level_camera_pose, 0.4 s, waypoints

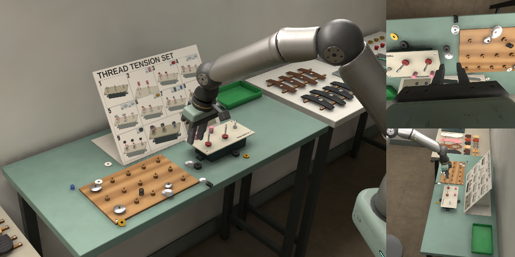R 38 719 1181, -13 98 14, -72 0 -69, 29. Base. Camera 1685, 2 50 86, 100 -4 0
R509680545487598514428500431029 B500500500

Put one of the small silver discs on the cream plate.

R494686523499600503406500466029
